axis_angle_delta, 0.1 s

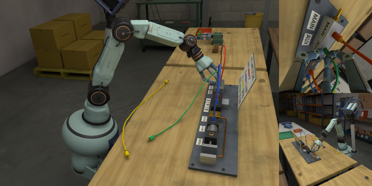R 589 167 81, 62 -9 -78, 78 -4 63, 16, tips 0 -15 147, 9 14 146, -11 13 147. Base. Camera 639 -1170 706, -30 84 -46, 95 30 -8

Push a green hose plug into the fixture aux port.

position: 0.3 0.0 -1.0; rotation: -0.13 0.99 -0.08 1.6; gripper: 0.0; thumb: 0.0 0.0 0.0; index: -0.8 -1.1 -0.4; middle: 1.1 -1.1 -0.6
base: 0.0 0.0 0.0
